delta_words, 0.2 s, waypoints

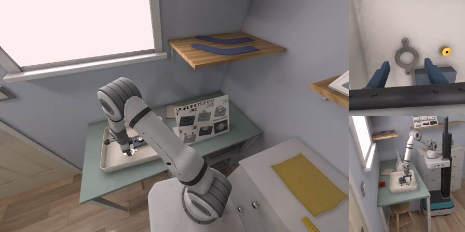R -311 781 393, -1 100 0, -38 0 93, 68. Base. Head -14 48. Camera 828, 0 74 67, 100 0 0

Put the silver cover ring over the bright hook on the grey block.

R left 1 down 28 tipaway 0 B500500500 E500500
